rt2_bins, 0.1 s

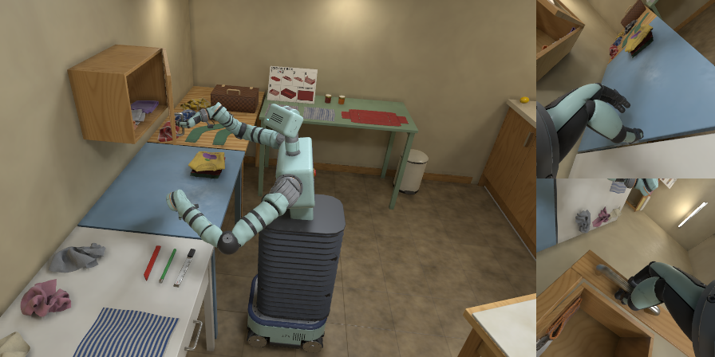R 613 -107 454, 98 -9 -18, 9 100 0, 0, tips 11 41 101, 18 37 104, 3 38 102. L 547 180 142, 5 -13 -99, -39 91 -14, 42, tips 12 -12 104, 18 -67 105, 4 -67 105. Base. Camera 81 1529 1227, 4 -84 -54, -100 -8 5

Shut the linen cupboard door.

0 137 131 128 128 127 125 255 128 128 128 128 128 128 128 128 128 128 128 128 128 128 128 120 128 128 128 128 128 128 128 128 128 128 128 128
